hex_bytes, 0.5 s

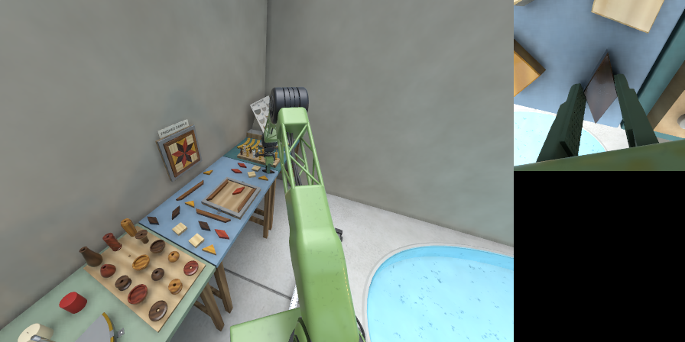R 77 711 989, 0 100 0, -11 0 99, 34. Base. Head -12 36. Camera 721, 0 58 81, 100 0 0

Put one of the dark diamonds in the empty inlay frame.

8017FF78C800800800C0E800800800800800
